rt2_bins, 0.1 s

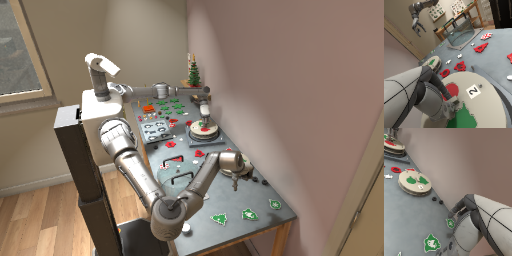R 575 -377 1032, 0 0 -100, 91 42 0, 52, tips 11 4 134, 17 98 136, 7 47 80, -11 43 71. L 694 364 908, -1 -5 -100, 18 98 -5, 0, tips 17 -39 133, 18 -60 136, 7 -48 68, -11 -47 60. Base. Camera 102 -1091 1845, 28 81 -52, 94 -34 -3

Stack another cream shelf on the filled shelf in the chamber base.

0 128 128 128 128 128 128 127 128 128 128 128 128 128 128 128 128 128 128 128 128 128 127 128 128 128 255 128 128 128 128 128 128 128 128 128 128 128 128 128 128 128
